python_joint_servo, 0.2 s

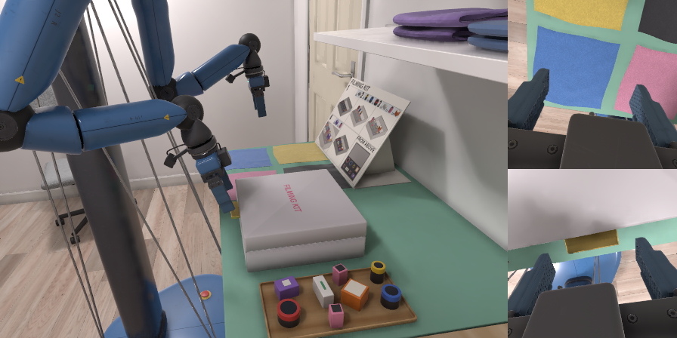R joints -31 -44 131 -10 -72 34, 221 -173 123, 30 -1 -95, -2 -100 1, 94. L joints 16 -9 126 2 -111 -15, 371 290 203, 10 0 -99, 0 -100 0, 94. Torso joints 795. Base. Camera 228 -870 517, 8 90 -43, 99 -12 -6
right.servo_j([-0.548, -0.776, 2.281, -0.174, -1.255, 0.599])
right.gripper.move(0.094)
left.servo_j([0.271, -0.163, 2.200, 0.032, -1.937, -0.261])
left.gripper.move(0.094)
torso.move(0.795)
base.move(0.000, 0.000, 0.000)

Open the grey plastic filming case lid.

right.servo_j([-0.571, -0.791, 2.283, -0.178, -1.230, 0.611])
left.servo_j([0.272, -0.164, 2.201, 0.032, -1.937, -0.262])
